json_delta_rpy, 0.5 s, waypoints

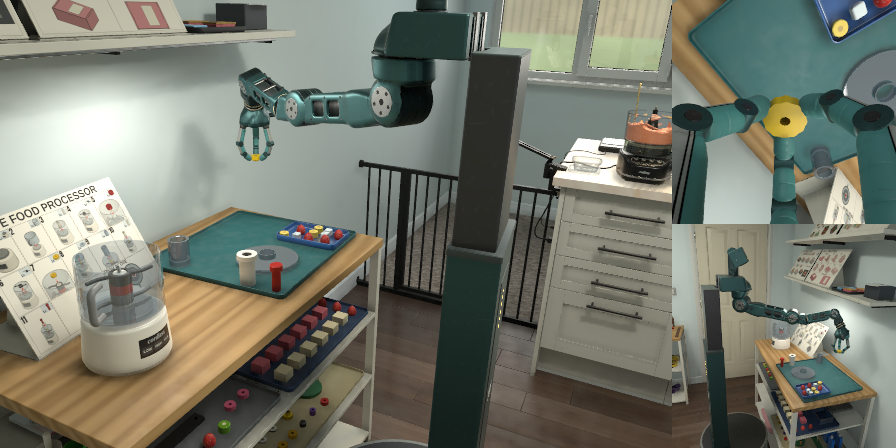R 633 -358 257, 0 0 -100, -45 89 0, 27, tips 0 -21 151, 20 11 151, -19 11 152. Base. Camera -258 1192 699, 35 -87 -35, -93 -38 2

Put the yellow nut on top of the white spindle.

{"arm": {"position": {"x": -7.2, "y": 197.8, "z": 24.9}, "rotation": {"roll": 0.0, "pitch": -0.3, "yaw": 20.2}, "grip": 0.08, "thumb": {"thumb_x": 0.0, "thumb_y": 29.1, "thumb_z": -17.1}, "index": {"index_x": -36.9, "index_y": -19.9, "index_z": -29.8}, "middle": {"middle_x": 38.0, "middle_y": -21.0, "middle_z": -30.0}}}
